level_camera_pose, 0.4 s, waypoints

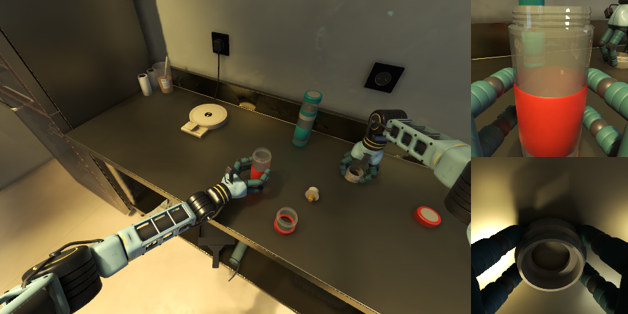R 417 570 470, 0 100 0, 83 0 -56, 40, tips 19 -27 130, 19 29 131, -19 30 131, -19 -29 131. L 75 516 441, 78 0 63, 63 0 -78, 50, tips 19 34 131, 19 -32 131, -19 -32 131, -19 34 131. Base. Camera 588, 0 72 69, 100 0 0
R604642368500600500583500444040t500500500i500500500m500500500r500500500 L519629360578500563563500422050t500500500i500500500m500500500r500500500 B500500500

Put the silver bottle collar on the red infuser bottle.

R599631367500600500594500465024t500528488i500458479m500457479r500542479 L519629360578500563563500422035t500472493i500544479m500545479r500456481
